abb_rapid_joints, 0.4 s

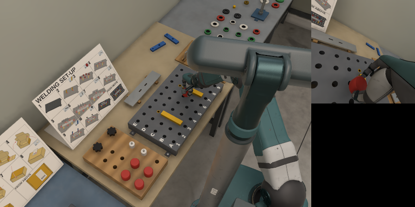R joints -44 53 92 -3 0, 513 455 938, 1 0 -100, 72 69 1, 20, tips 15 22 124, 17 70 126, 7 44 63. Torso joints 759. Base. Camera -366 183 2050, 53 27 -80, 45 -89 0
MoveAbsJ [-43.8,53.2,92.2,-2.7,0.0], vmax, fine, tool0;
g_MoveTo 20.1;
Set_thumb [14.9,22.3,124.0];
Set_index [16.5,70.4,125.5];
Set_middle [6.7,44.5,62.7];
Set_torso [758.7];
Set_base [0.0,0.0,0.0];

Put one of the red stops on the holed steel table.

MoveAbsJ [-38.6,63.4,70.4,8.3,-0.1], vmax, fine, tool0;
g_MoveTo 5.1;
Set_thumb [17.3,47.9,117.0];
Set_index [18.2,44.5,117.2];
Set_middle [6.7,44.5,62.6];
Set_base [0.1,0.0,0.0];
